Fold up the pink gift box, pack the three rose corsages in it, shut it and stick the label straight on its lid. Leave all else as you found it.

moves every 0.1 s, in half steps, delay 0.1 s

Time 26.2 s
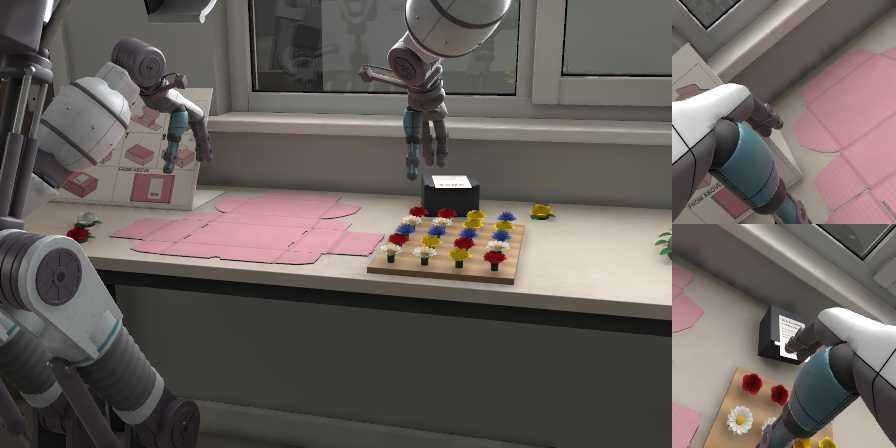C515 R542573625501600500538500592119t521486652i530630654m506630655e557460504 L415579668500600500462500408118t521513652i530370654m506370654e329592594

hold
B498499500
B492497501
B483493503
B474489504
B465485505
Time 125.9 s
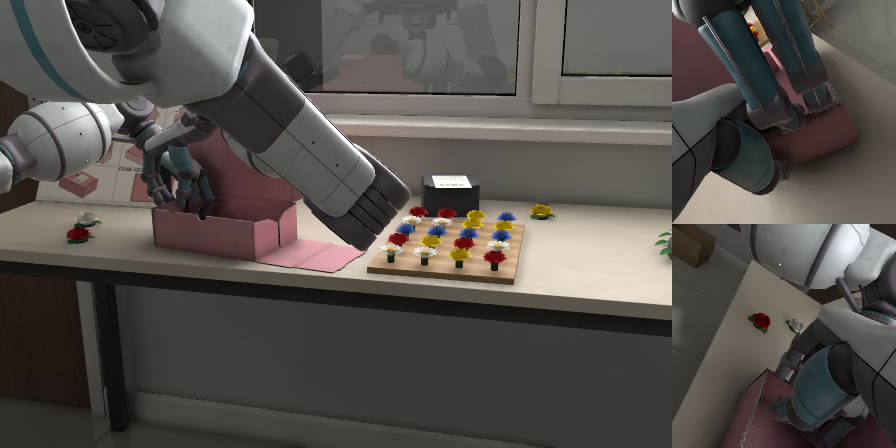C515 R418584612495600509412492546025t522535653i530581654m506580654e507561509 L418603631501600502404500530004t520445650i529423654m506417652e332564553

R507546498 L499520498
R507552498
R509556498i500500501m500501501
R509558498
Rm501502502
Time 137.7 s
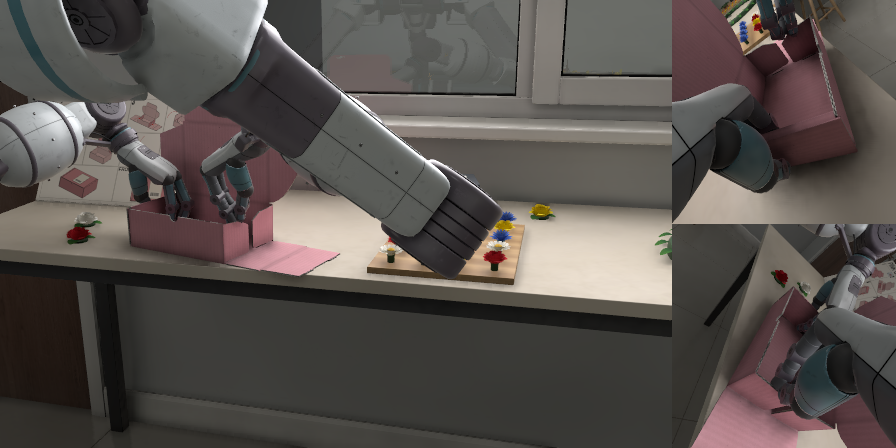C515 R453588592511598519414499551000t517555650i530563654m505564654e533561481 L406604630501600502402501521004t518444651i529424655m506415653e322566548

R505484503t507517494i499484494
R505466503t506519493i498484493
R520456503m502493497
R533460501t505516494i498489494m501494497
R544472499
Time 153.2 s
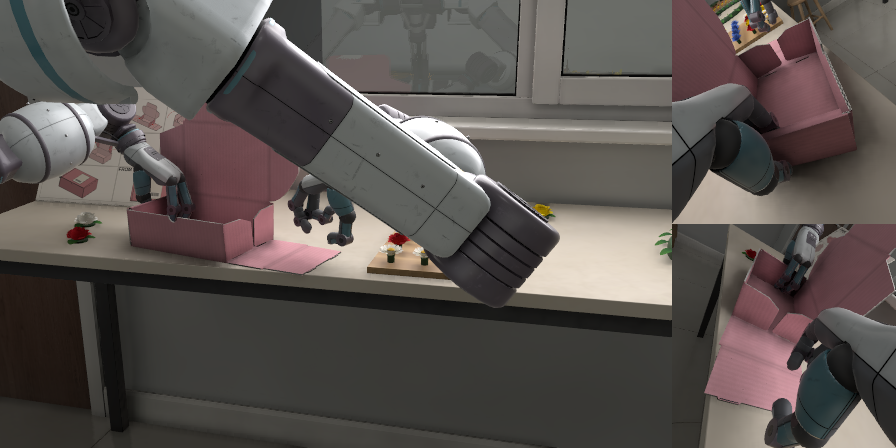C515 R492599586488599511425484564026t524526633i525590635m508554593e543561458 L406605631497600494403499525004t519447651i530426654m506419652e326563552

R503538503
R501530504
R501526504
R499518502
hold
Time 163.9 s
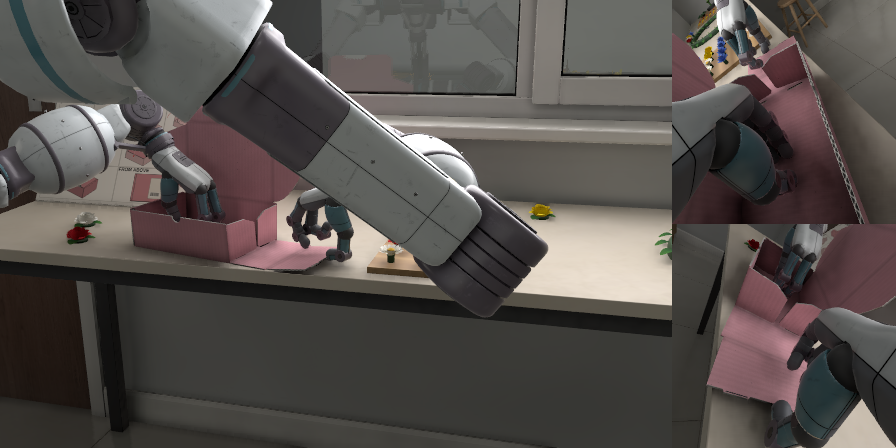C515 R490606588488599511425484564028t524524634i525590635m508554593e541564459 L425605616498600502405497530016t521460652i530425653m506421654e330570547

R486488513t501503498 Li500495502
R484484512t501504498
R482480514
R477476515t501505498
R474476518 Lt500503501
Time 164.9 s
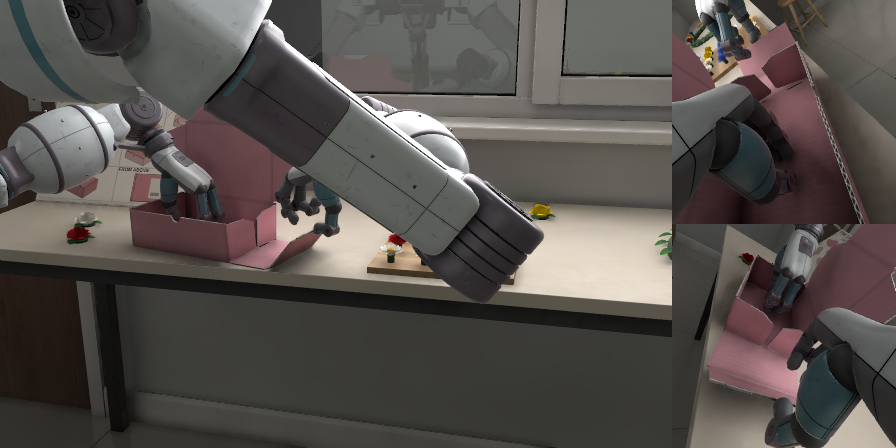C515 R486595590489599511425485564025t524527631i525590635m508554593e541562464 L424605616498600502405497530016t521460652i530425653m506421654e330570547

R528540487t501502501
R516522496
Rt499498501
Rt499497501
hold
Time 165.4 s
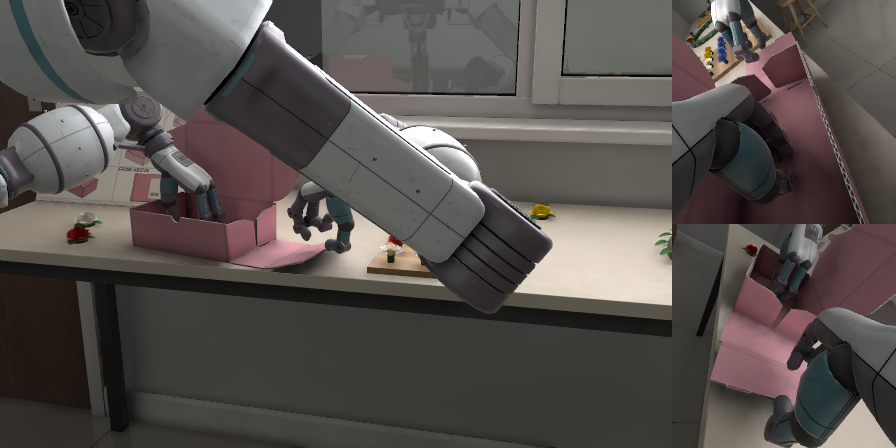C515 R491602587488599511425484564023t525529633i525590635m508554593e542563459 L424605616498600502405497530016t521460652i530425653m506421654e330570547

hold
hold
R501506504
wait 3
R503526505
R500544506
R489540511
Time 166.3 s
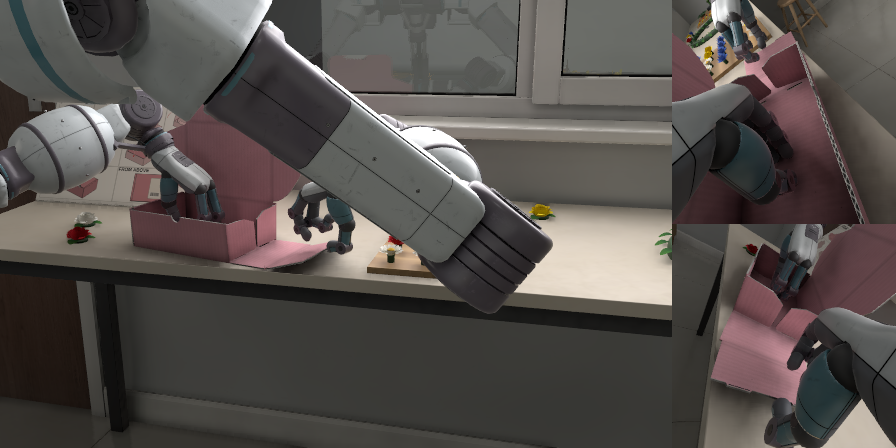C515 R491604587488599511425484564025t525527633i525590635m508554593e541564458 L424605616498600502405497530016t521460652i530425653m506421654e330570547

R476516519
R474502520
R476494519
R481480516
R481466516
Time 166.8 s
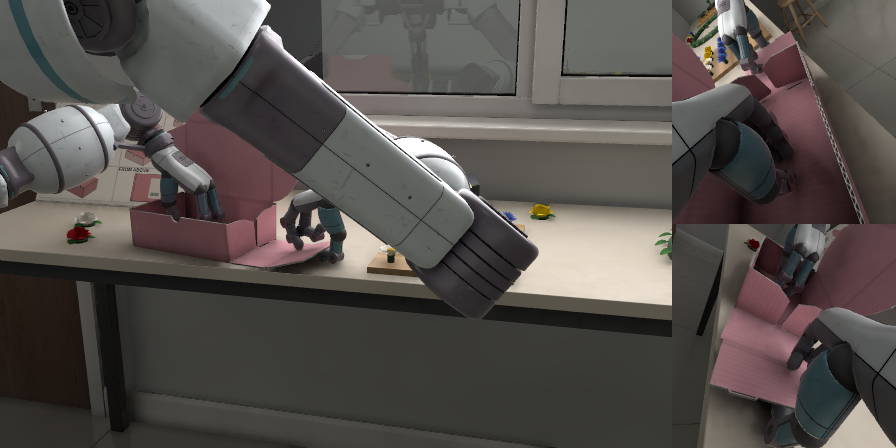C515 R486606590488599511425484564026t524526633i525590635m508554593e538565462 L424605616498600502405497530016t521460652i530425653m506421654e330570547

R477452517
R472444521
R462438525
R455440529
R447442536e488484553
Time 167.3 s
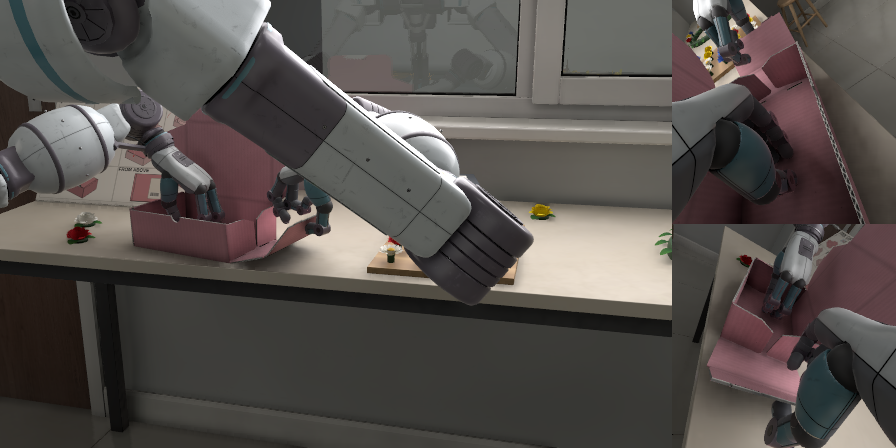C515 R479592594488599511425484564026t524526634i525590635m508554593e538563470 L424605616498600502405497530016t521460652i530425653m506421654e330570547

R438446539
R430456544
R424470546t499500499
R423484548
R426498544
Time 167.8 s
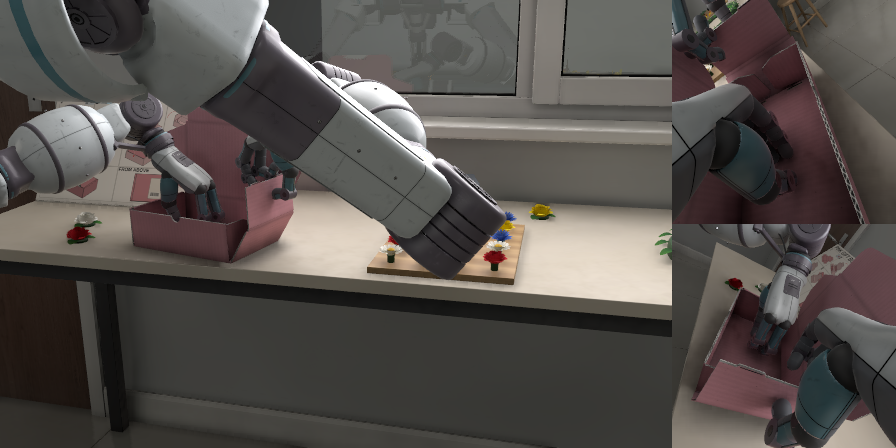C515 R462579603488599510425484564027t524525633i525590635m508555593e530561486 L424605616498600502405497530016t521460653i530425653m506421654e330570547

R443512536
R464518526
R505512505t501503499
R539504486t502505498
R568502471t502505498
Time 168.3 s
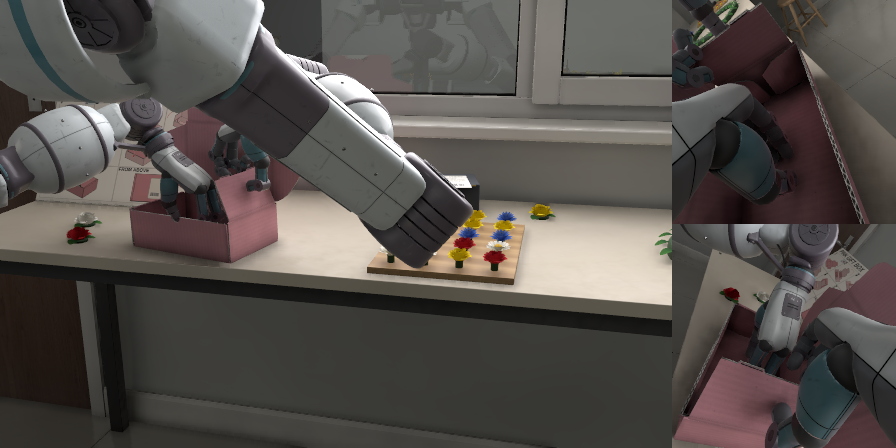C515 R453578608490599510424486564030t523523634i525590635m508556595e526561492 L424605616498600502405497530016t521460653i530425653m506421654e330570547

R580506463t501504498m500498499
R585508461
R583508462t500501500
R580504463t500499501m500501500
R573496468t500498501
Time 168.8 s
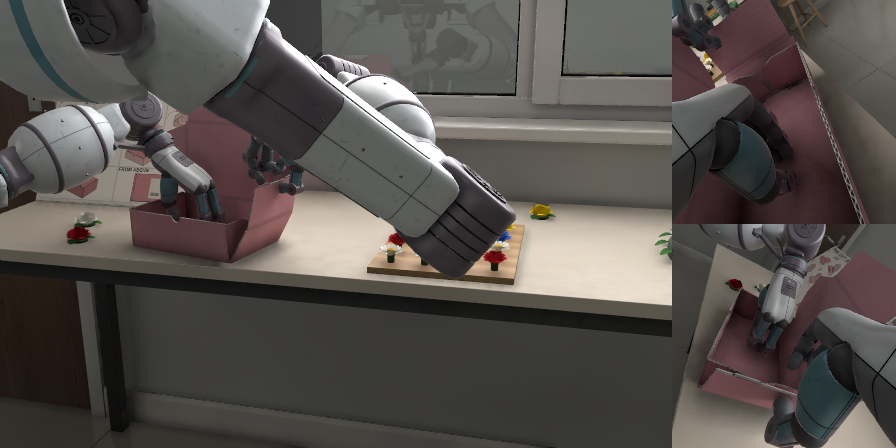C515 R472578598488599511425484564023t524528632i525590635m508554592e537559477 L424605616498600502405497530016t521460652i530425653m506421654e330570547

R555480480
R534468490
R515476500
R503494503
hold
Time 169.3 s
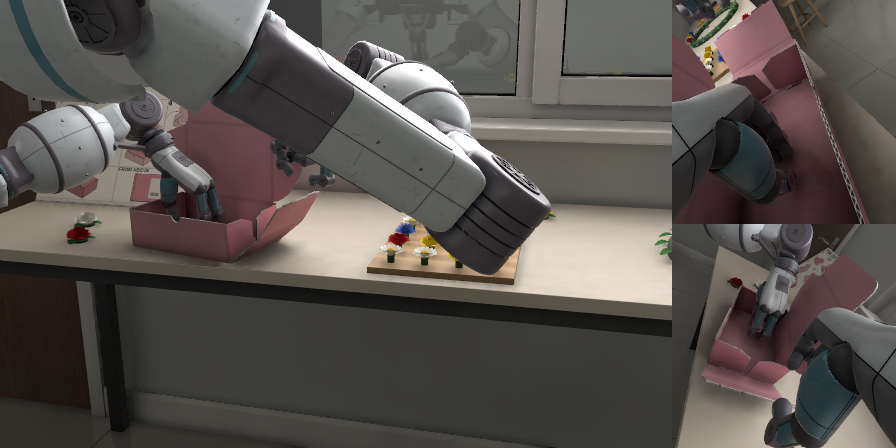C515 R484572591488599511425484564026t524526633i525590635m508555593e544555469 L424605616498600502405497530016t521460653i530425653m506421654e330570547

hold
hold
hold
R500504508
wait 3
Rt500499502i500501503m500500501
Rt500494510i500509512m499501514
Rt501480519i501524519m498514540
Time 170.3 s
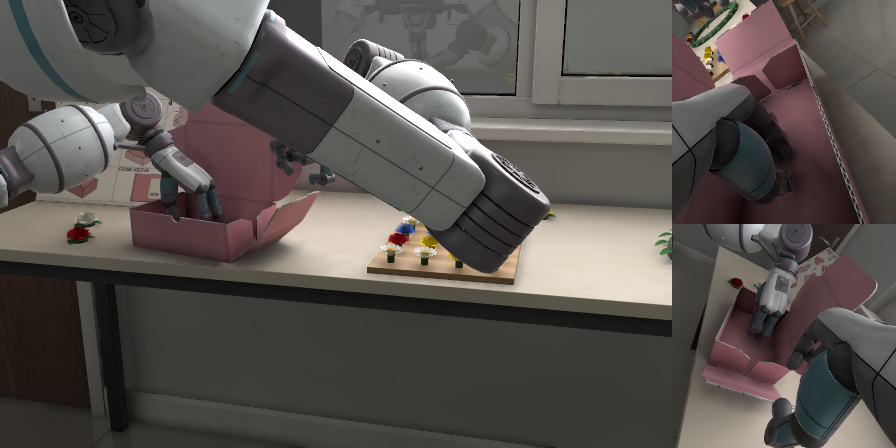C515 R484572591488599511425484564026t524526633i525591636m508555593e544555470 L424605616498600502405497530016t521460653i530425653m506421654e330570547

Rt499468517i503531515m498550556
Rt500468508i505525506m498565545
Rt497480500m499553520
Ri503506499m500528503
Rt498497499m500515499
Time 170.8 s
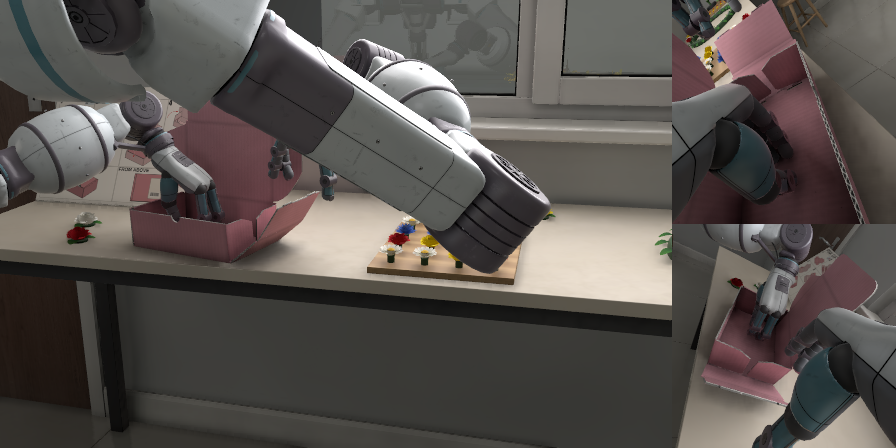C515 R484572591488599511425484564114t523488652i529627654m506619655e544555470 L424605616498600502405497530016t521460653i530425653m506421654e330570547

Rt499498500m500509500
hold
hold
R533504478500486500500t500510502i500497501m500495500
R562504452500474500500t500512502i500494501m500492500
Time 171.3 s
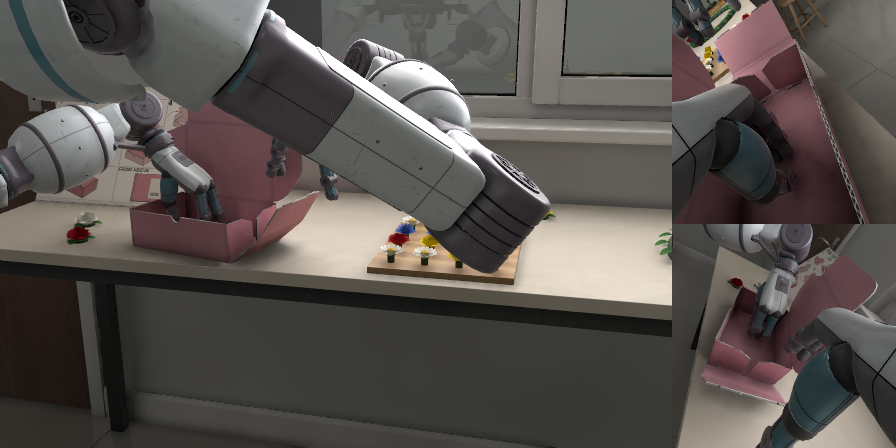C515 R484572591488599511425484564119t521486652i530630654m506630654e544555470 L424605616498600502405497530016t521460653i530425653m506421654e330570547

R565506451498480499500t500511501i500491501m500489500
R544514468498492501500t500509500i500490500m500489500
R532518482t500509500i500490500m500489500
R531522484499500504500t500510500i500490500m500489500
R529526485501500504500t500511500i500490500m500489500
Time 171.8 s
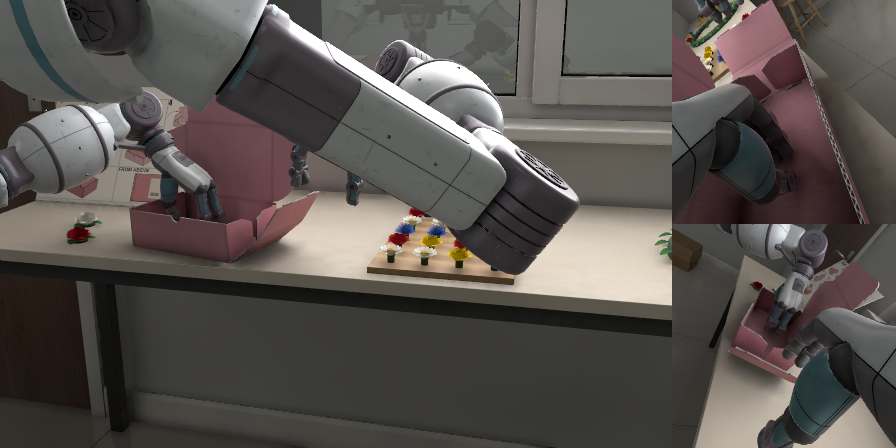C515 R496573581487599510418484555090t522504654i530615655m506613654e550552458 L424605616498600502405497530016t521460652i530425653m506421654e330570547

R526530488503500505500t500510500i500489500m500489500
R519536493503500505500t500509500i500489500m500489500e506504471
R509542496502500507500t500509500i500489500m500489500
R501544502504500507500t500508500i500490500m500495500
R496544507504500507500t500501500i500495500m500496500
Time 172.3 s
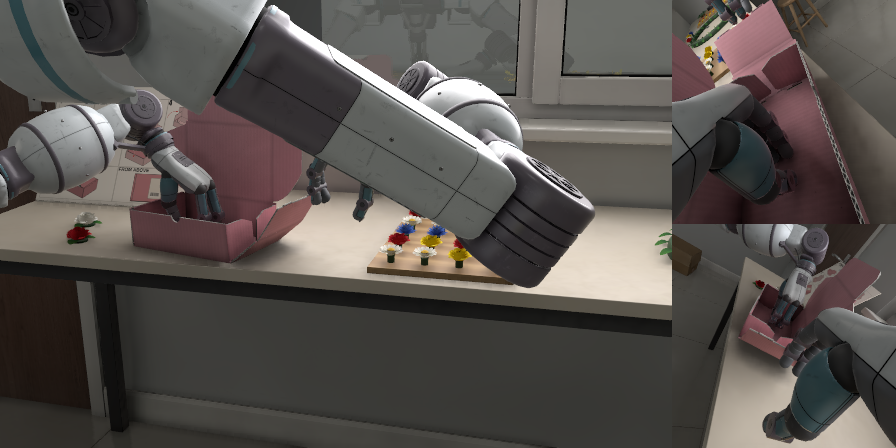C515 R501580577482598512419478554061t522517654i530599655m506597654e550553452 L424605616498600502405497530016t521460653i530425653m506421654e330570547

R493542511504500507500t500502500i500497500m500498500
R489542511504500509500t500500499i500498500m500499500
R486536515506500510500t500507499i500494499m500498500
R481532518508500510500t500502500i500499500m500499500
R475524524507500512500i500501500
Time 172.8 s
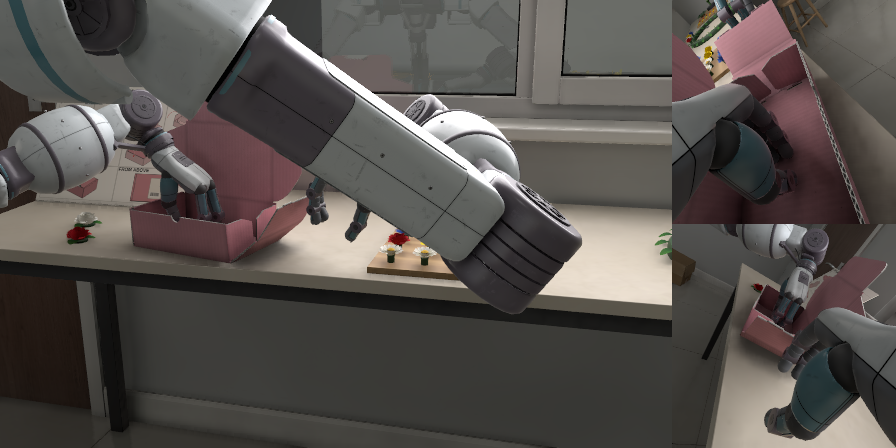C515 R498589578474595517421469553050t522522653i530592655m506593654e546560449 L424605616498600502405497530016t521460653i530425653m506421654e330570547

R467518531507500512500
R457510538507500512500
R449506542507500512500
R444496547508500510500
R441488549506500508500
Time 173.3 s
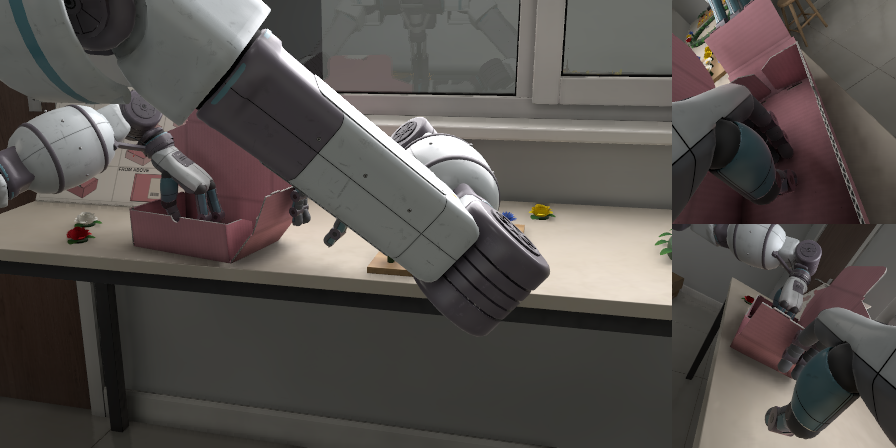C515 R487591587463590524425456549049t522523653i530593655m506593654e537569455 L424605616498600502405497530016t521460653i530425653m506421654e330570547

R439484550504502507500m500501500
R437484551504502507500e472512544
R435488549503500505500
R441492544
R461498529
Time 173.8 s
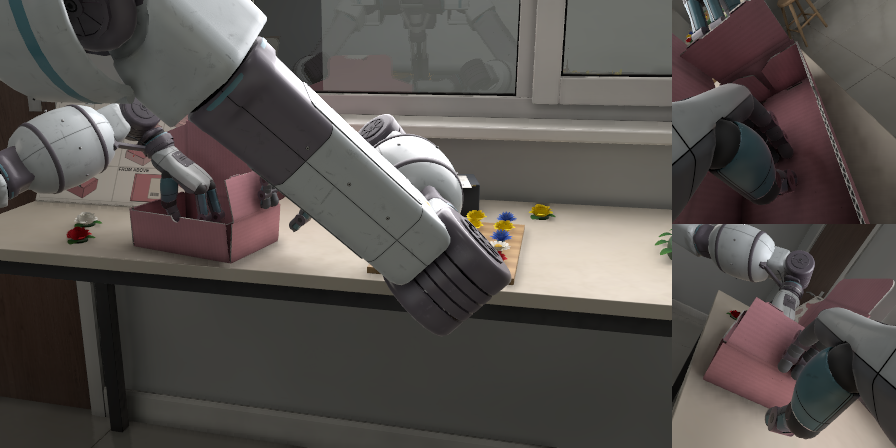C515 R470586598458587527428450548049t522523653i530591654m506593654e530572467 L424605616498600502405497530016t521460653i530425653m506421654e330570547

R483504516i500506501
Ri500510502m500502501
Ri500512502
Ri500513502
Ri500515502m500502501
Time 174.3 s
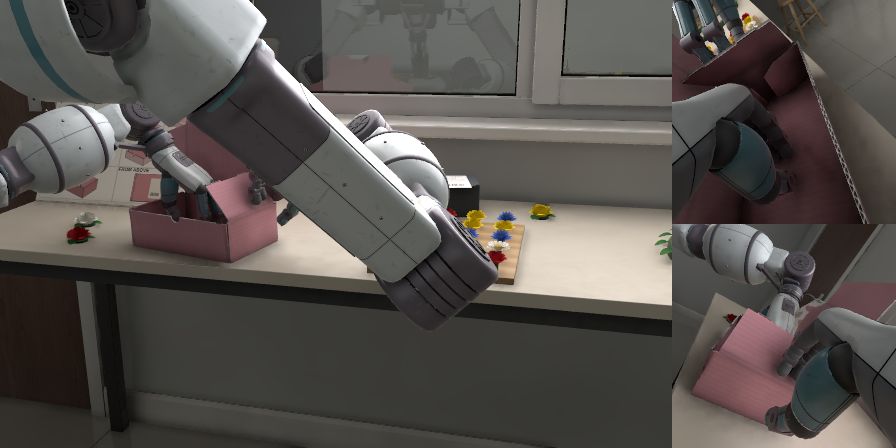C515 R468585600458587528428450547046t522523653i530586654m506592654e529572468 L424605616497600502405497530016t521460653i530425653m506421654e330570547

Ri500515502m500502501
Ri500515501m500501500
Ri500512501m500499500
Ri500508500
Ri500504500
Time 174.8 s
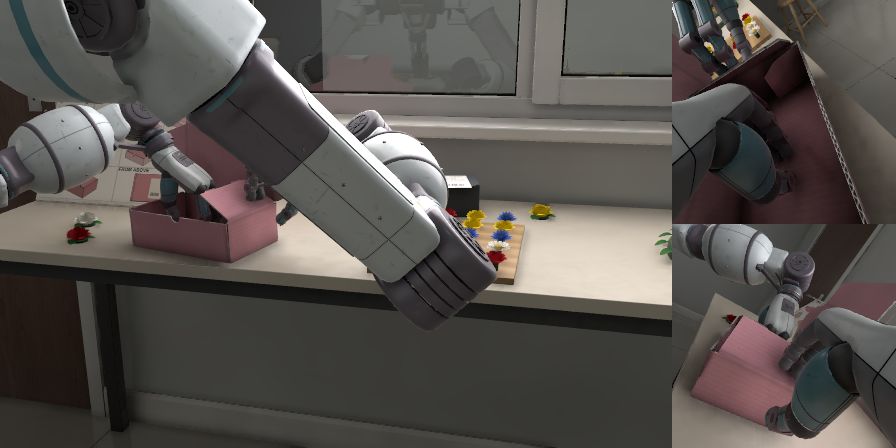C515 R467585601458586528428450547053t522523653i530598655m506594655e529572468 L424605616498600502405497530016t521460653i530425653m506421654e330570547

Ri500501500
Ri500499500
Ri500498500
Ri500497500
Ri500496500
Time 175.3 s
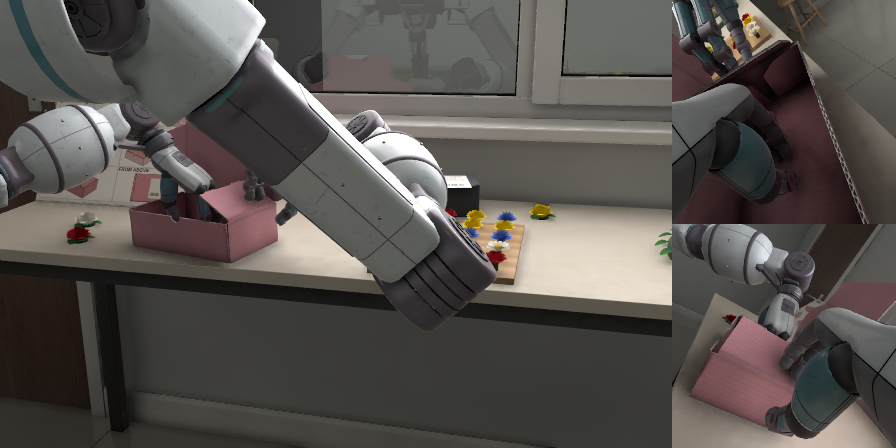C515 R467585601458586528428450547053t522523653i530599655m506593655e529573468 L424605616498600502405497530016t521460653i530425653m506421654e330570547

Ri501495500
Ri501494500
Ri500494500
Ri500494500
Ri500494499
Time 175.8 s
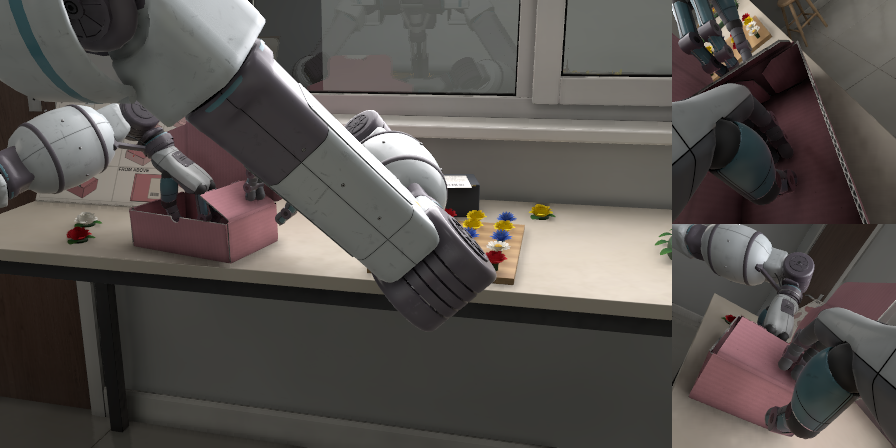C515 R467585601458586528428449548052t522523653i530596655m506593655e529573468 L424605616498600502405497530016t521460653i530425653m506421654e330570547

Ri500494499
hold
hold
hold
hold
